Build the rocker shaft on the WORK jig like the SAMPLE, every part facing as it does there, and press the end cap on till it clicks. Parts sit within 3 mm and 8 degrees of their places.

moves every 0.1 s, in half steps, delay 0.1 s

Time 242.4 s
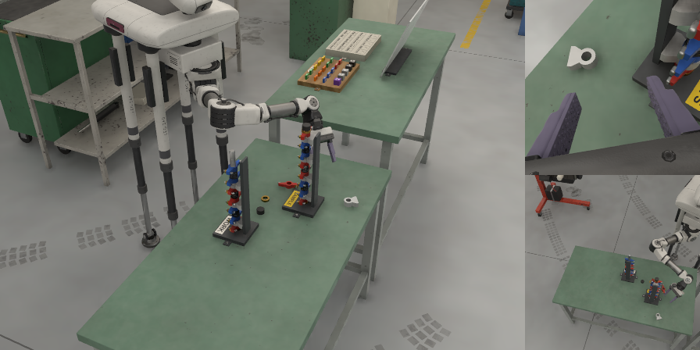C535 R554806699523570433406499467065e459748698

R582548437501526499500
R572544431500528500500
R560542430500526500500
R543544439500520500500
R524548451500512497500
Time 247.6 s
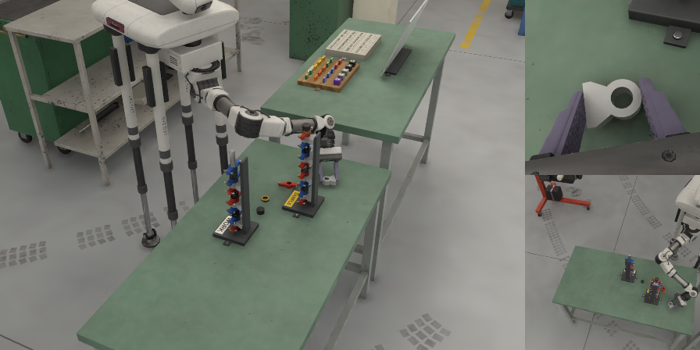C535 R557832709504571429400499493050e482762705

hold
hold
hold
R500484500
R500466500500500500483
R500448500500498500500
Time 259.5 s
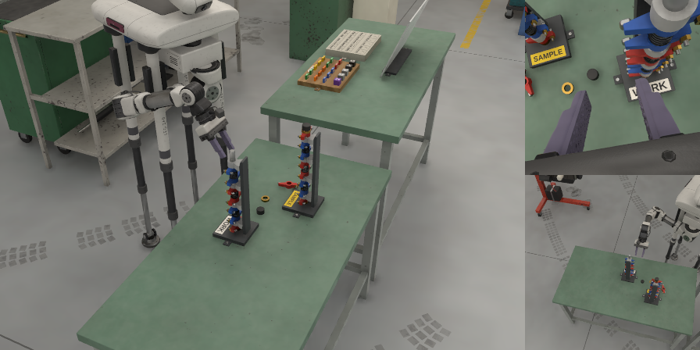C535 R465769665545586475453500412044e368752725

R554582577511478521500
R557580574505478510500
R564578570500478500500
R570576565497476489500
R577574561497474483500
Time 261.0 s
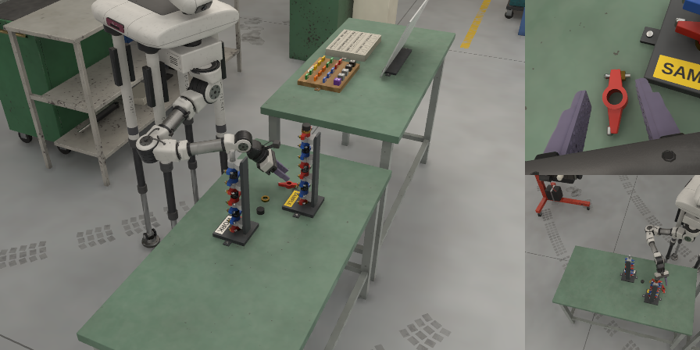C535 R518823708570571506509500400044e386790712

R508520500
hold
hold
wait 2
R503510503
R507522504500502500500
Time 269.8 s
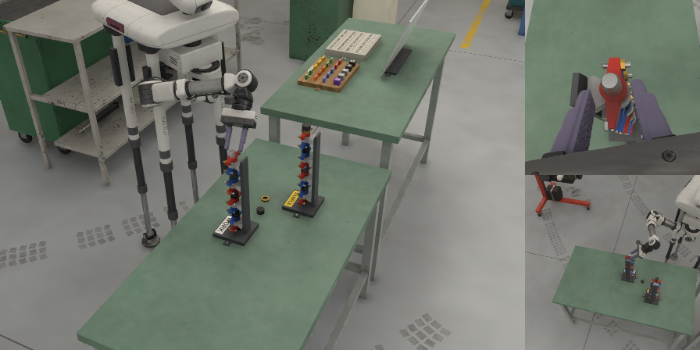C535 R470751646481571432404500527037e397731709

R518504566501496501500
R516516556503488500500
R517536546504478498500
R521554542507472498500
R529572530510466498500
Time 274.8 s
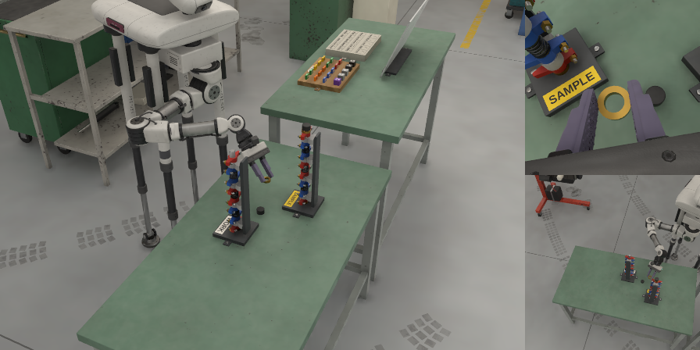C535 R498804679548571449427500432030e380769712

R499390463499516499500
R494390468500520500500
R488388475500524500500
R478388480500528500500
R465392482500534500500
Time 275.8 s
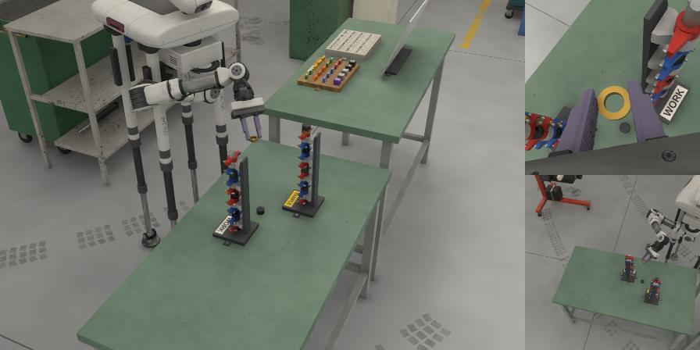C535 R485751663519571432404500473030e388735712

R441462443499526501500
R452484437499516501500
R465502435500508500500
R474510437499504499500
R484512450
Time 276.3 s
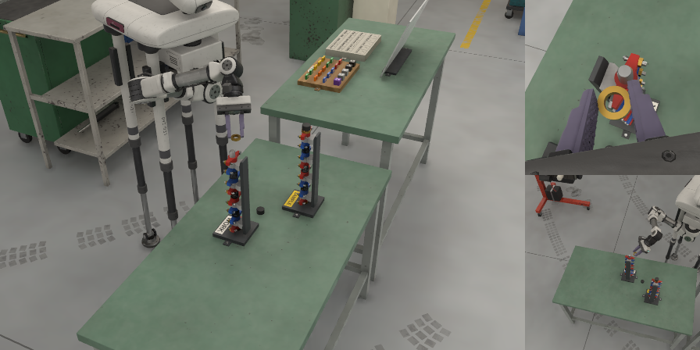C535 R471743648505572430400500492030e387731715

R490510464
R495506482500500500500
hold
hold
hold
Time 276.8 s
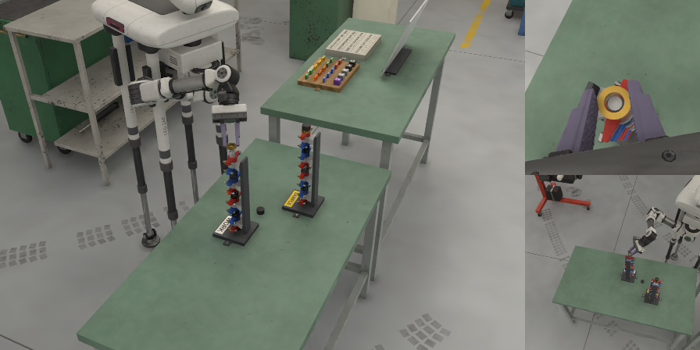C535 R469745640505571430400500493030e387733714

hold
R503504497
R503510494
R503514494
R501514499
R500512500
R500514500
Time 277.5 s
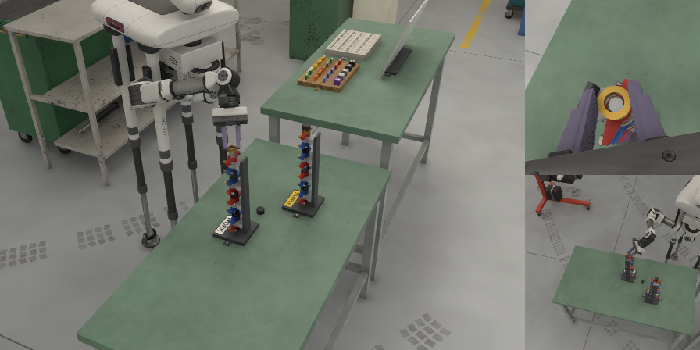C535 R469748639505571430400500493030e387734713

R500522500
R500528500
R500522500
R500512500500500500510
R500504500500500500508
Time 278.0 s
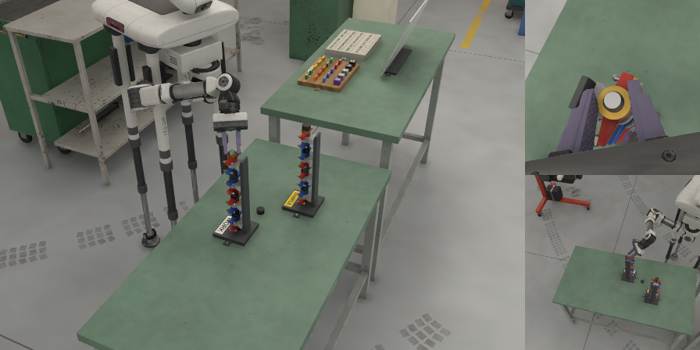C535 R469753640505571430400500493030e386737713

hold
R500502500
hold
hold
hold
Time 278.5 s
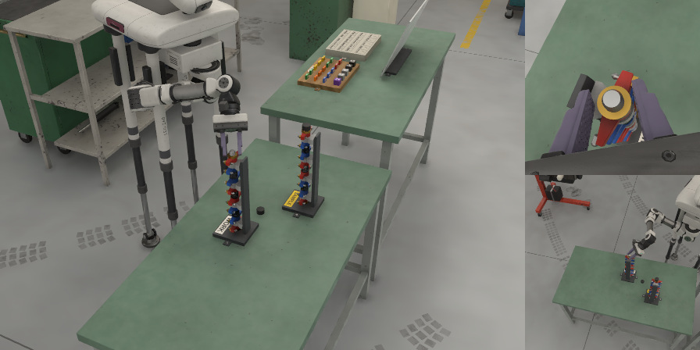C535 R469754640505571430400500493038e386737713

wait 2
R500486503
R499472507
R500468524
R497478541
R497486560
R496492570500500500506
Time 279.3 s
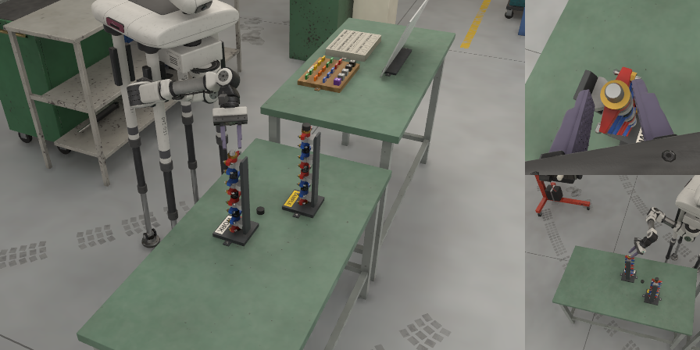C535 R469749644505571430400500493038e385734715

R501500564499500501500
R510510551497498500500
R526528540496494499500
R537546540493490499500
R544564544490486499500
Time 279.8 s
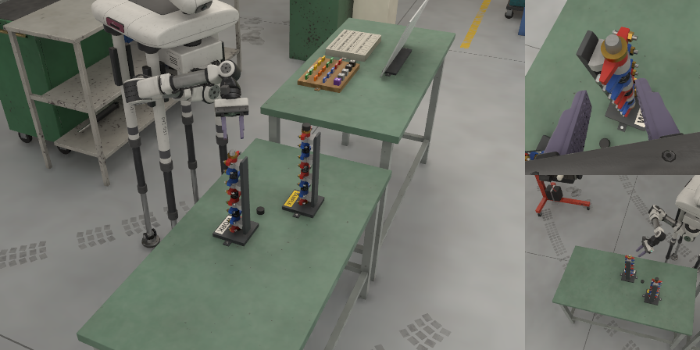C535 R471749658506570428400500491044e382733718

R543580548490484499500
R530594544491480498500
R517602538494474497500
R511608526500470500500
R513612515504468501500e464570516
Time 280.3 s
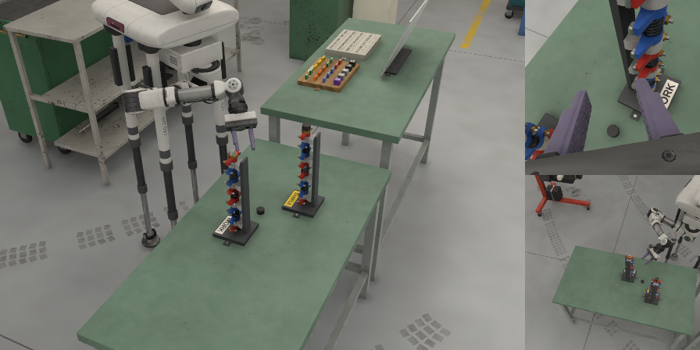C535 R479770669519563425403500476044e379744716

R519614506506466503500
R520616502506464503500
R523614499507462504500
R524614498507464504500
R525608496507466504500e496546504
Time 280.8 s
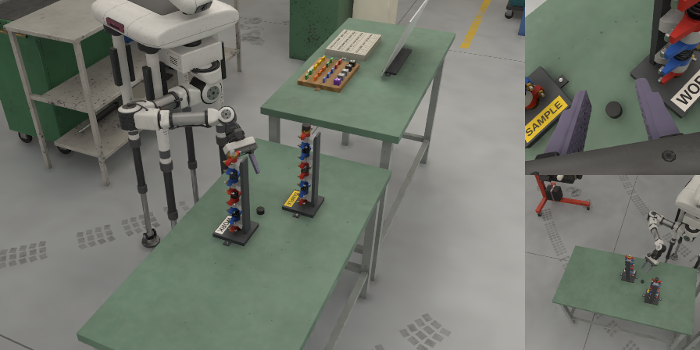C535 R484798671539567437415500448044e372762720

R525602493507470504500e506536497
R521586489504480504500e511530491
R519570488501488501500
R517548488
R510534490
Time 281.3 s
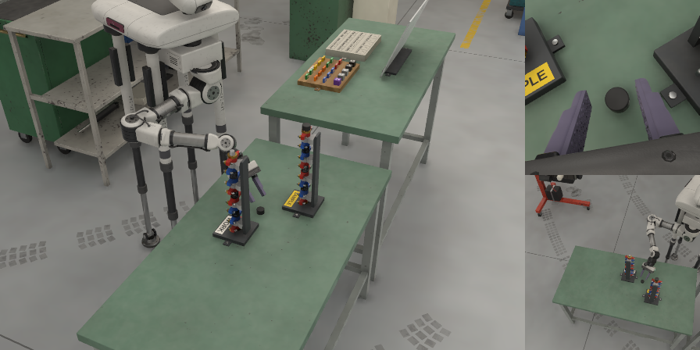C535 R490822670549571449428500431044e373772719

R505518494
hold
hold
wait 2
R501512499
R503526494
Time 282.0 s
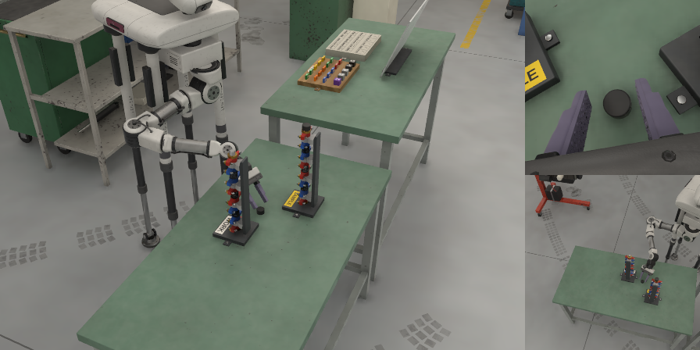C535 R492826668550571449428500430044e375776718

R503532497
R501526499501500501460
R500516500500500500460
R500510500500500500460
R500504500500500500466
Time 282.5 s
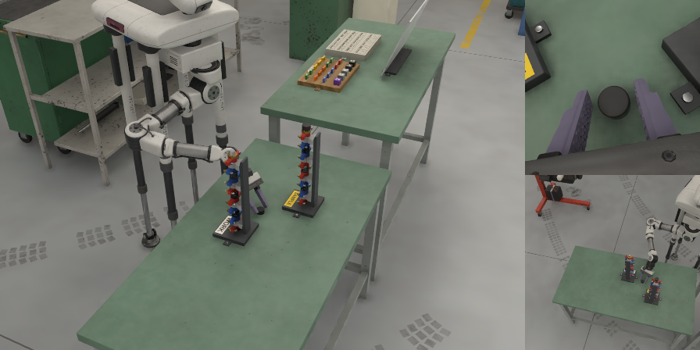C535 R492832668549571450429500430034e376780718

hold
hold
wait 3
R500486500
R500468500e500472494
R500440500500502500500e500452492
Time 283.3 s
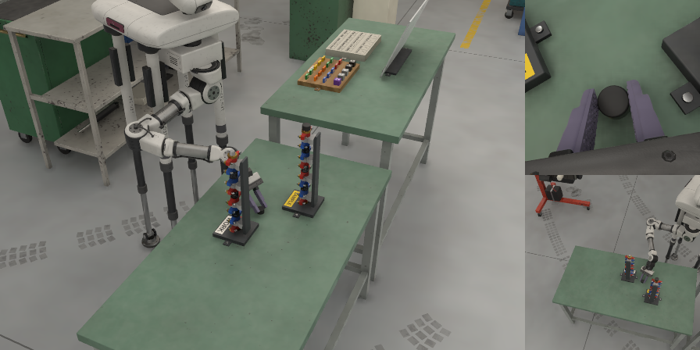C535 R492831668550571450429500430029e375780718

R497420500500504500500
R494400497500512500500
R490390496500518500500
R488382495500522500500
R487380493500524500500e512422492
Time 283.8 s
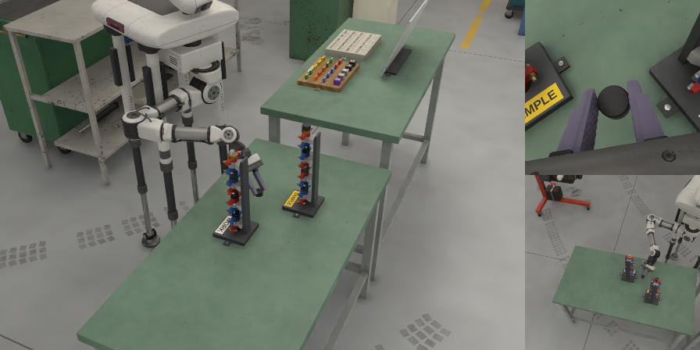C535 R490808667545571445422500437029e375767716

R486380492500526500500
R486380492500528500500
R484380494500528500500
R484380494500528500500
R481382491500528500500
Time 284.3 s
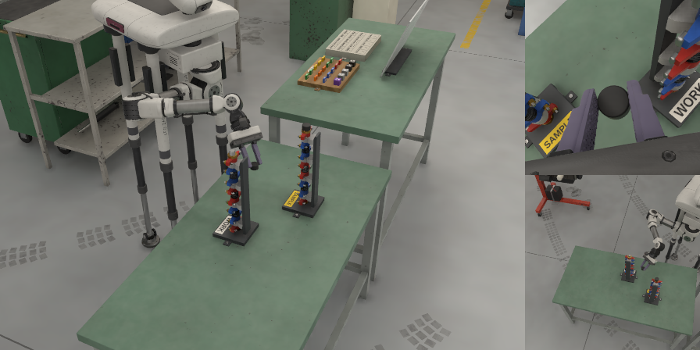C535 R486778665531571437410500457029e379748715

R478382491500528500500
R474384490499530501500
R471388487499532501500e531450499
R468404487500530500500e527468495
R464426483500526500500
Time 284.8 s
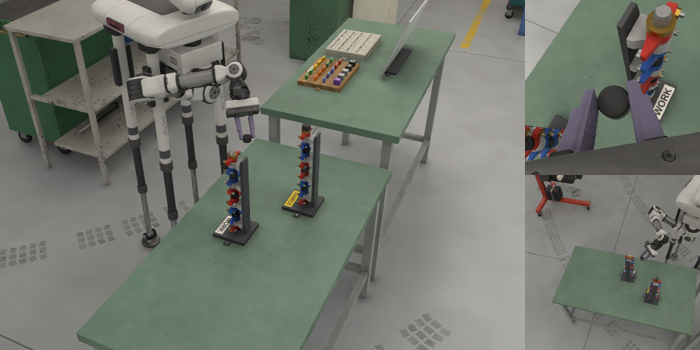C535 R480749662513571431402500481029e385731716

R464456475500518500500
R465482465500512500500
R466506452
R467516448
R473516453
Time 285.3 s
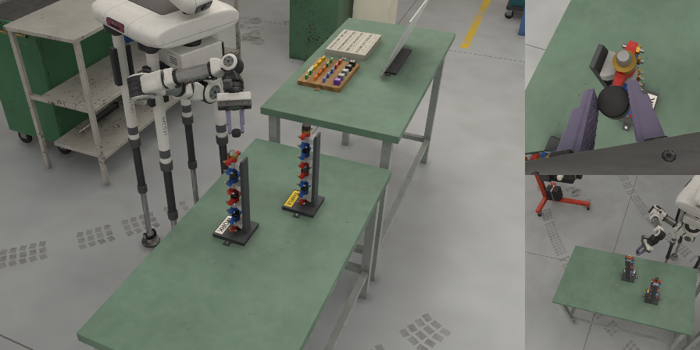C535 R471742654505572430400500493029e386728717

R480512465
R492506482
R497502494
hold
hold
hold
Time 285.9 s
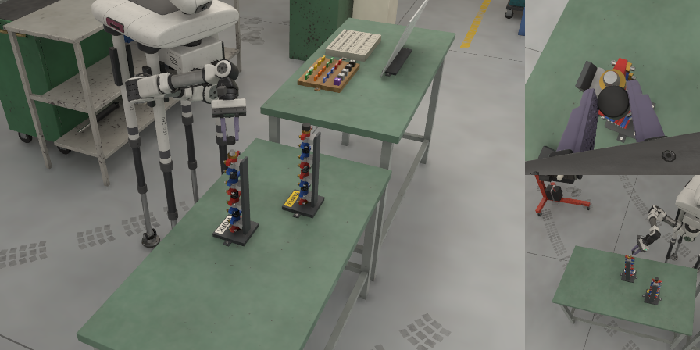C535 R468744648505571430400500493029e384731717

R502500491
R502502483
R503504476
R503504473
R505502472
R505502474
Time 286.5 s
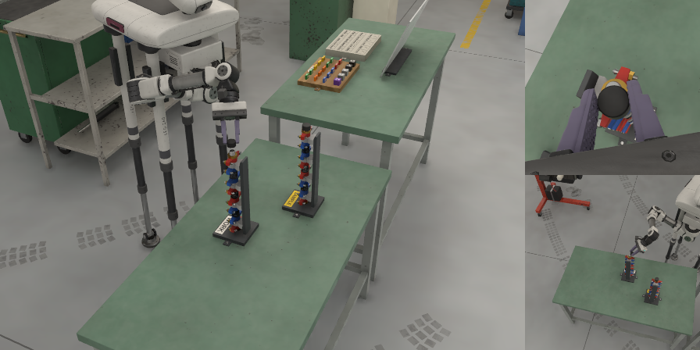C535 R468745644505572430400500493029e386731715

R502504480
R501504487
R500506494
R501510499
R500514500
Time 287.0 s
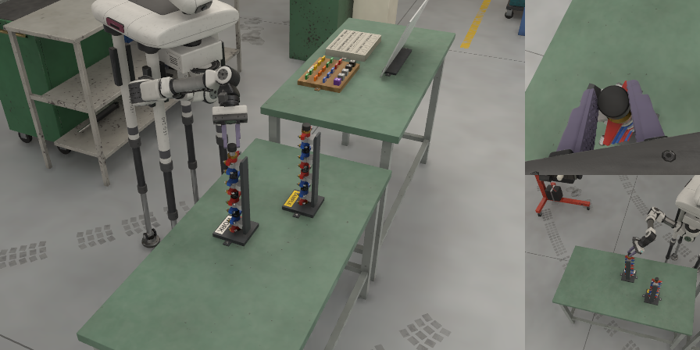C535 R469746639505571430400500493029e388732714

R500516500
R499514501
R500512500
hold
hold
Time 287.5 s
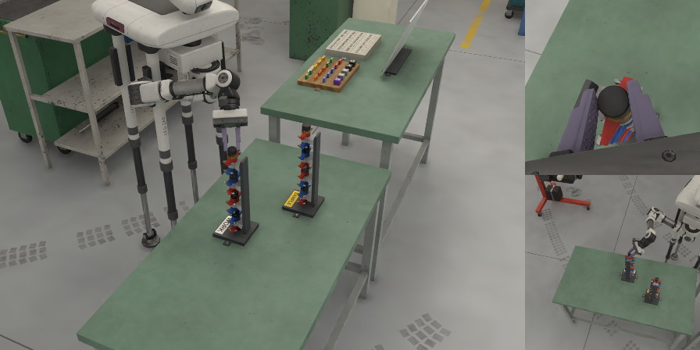C535 R469749639505571430400500493029e387734714

R501500499
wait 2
R500506500
R500510500
R500514500
R500520497
R500524497
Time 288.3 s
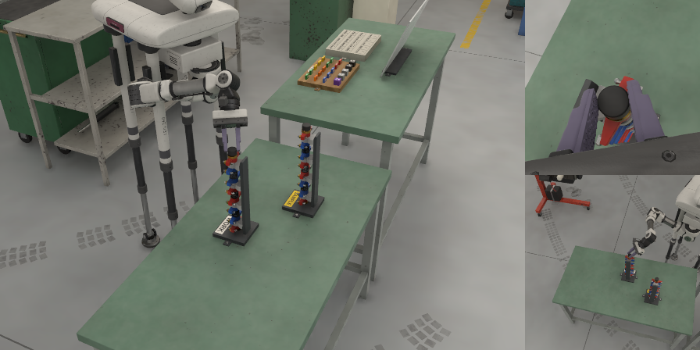C535 R469749640505570429400500493029e386734714

R500526497
R501528499
R501530499504500501500
hold
hold
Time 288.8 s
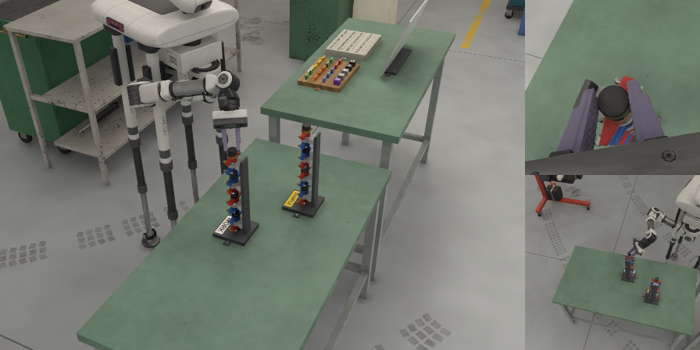C535 R469750640505569428400500493029e386735714

R500530497
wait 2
R500524497
R501518499
R501512499
R501508499
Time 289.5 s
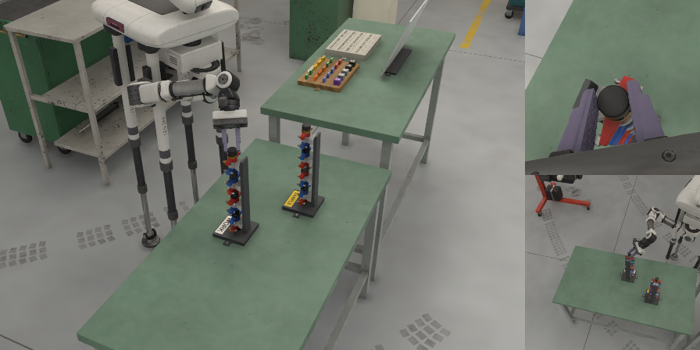C535 R469750640505570428400500493029e386735714

R501502499
R501500499
R501498499
hold
hold
R500498497500500500510
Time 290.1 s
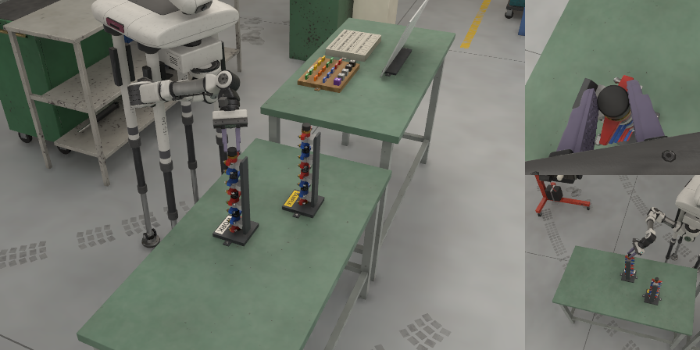C535 R469750640505571430400500493029e386734714

R500500497500500500508
hold
hold
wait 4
R501484501
R500470503
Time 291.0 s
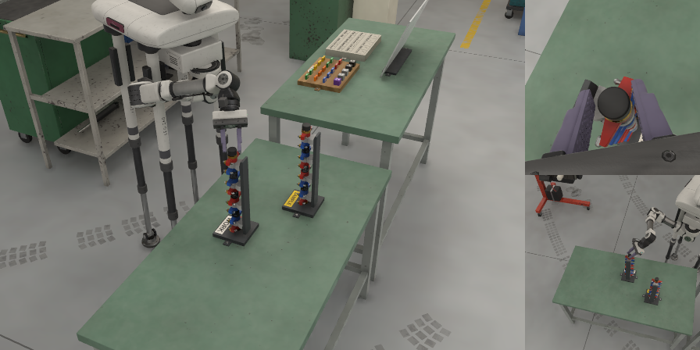C535 R469750639505571430400500493037e387734714

R500458511
R498460523
R496460543
R494466560500500500538
R496464575
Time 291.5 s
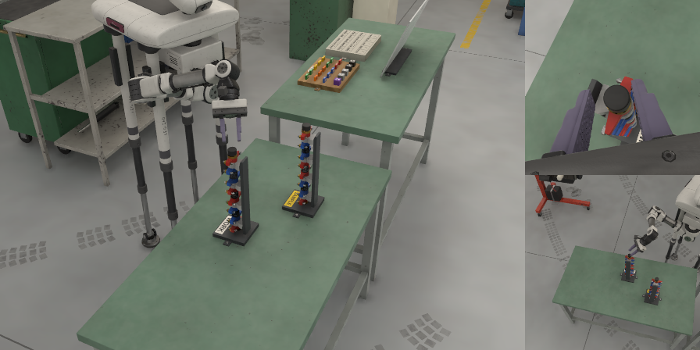C535 R469741644505571430400500493037e387729716

R495462582
R496464578e491488516
R494472565e495498506
R496480548e497500503
R497486533
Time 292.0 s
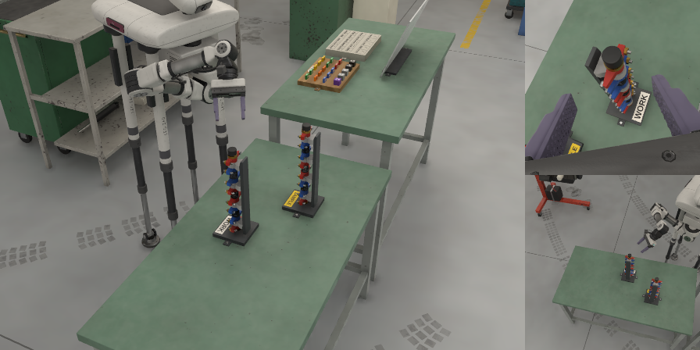C535 R467732662505571430400500493075e384726720

R498492517
R500498506
hold
hold
hold
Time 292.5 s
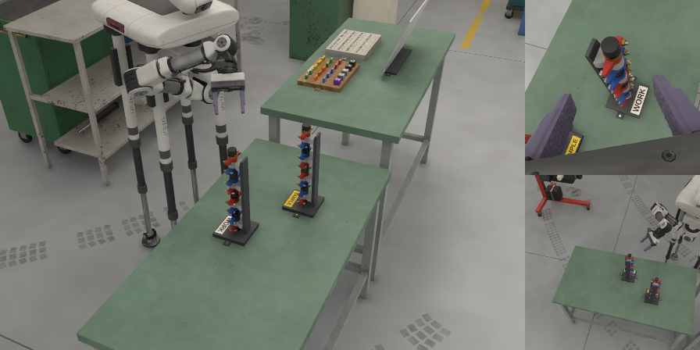C535 R467730667505571430400500493075e383725721

hold
hold
hold
hold
hold
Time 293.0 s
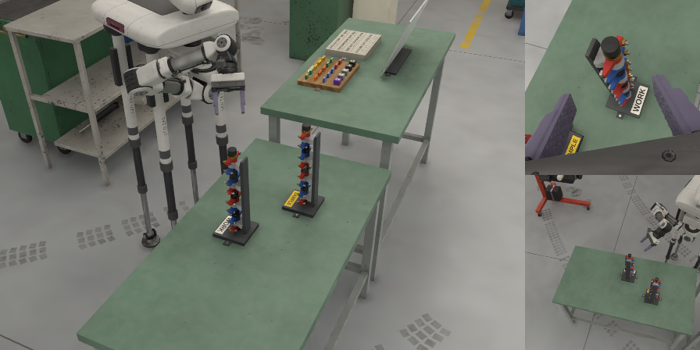C535 R467730667505571430400500493075e383725721

hold
hold
hold
hold
hold
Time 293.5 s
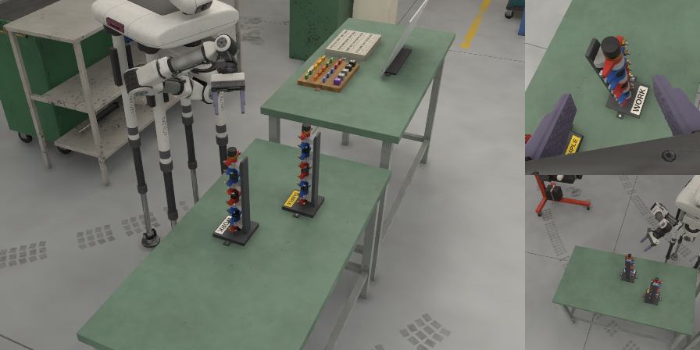C535 R467730667505571430400500493075e383725721

done
